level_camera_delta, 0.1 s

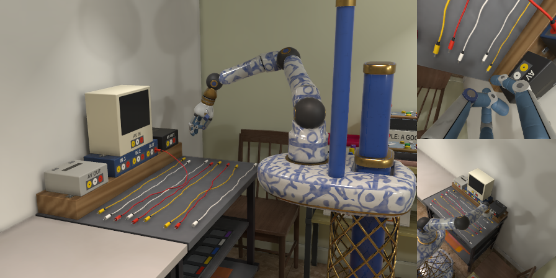R -63 464 1933, -34 93 14, -86 -37 36, 25, tips 0 27 106, 15 9 147, -15 9 146. Base. Camera 608, 0 25 97, 100 2 0

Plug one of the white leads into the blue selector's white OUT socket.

R488531504500500500501t500500496i500500500m500500500 B500500500
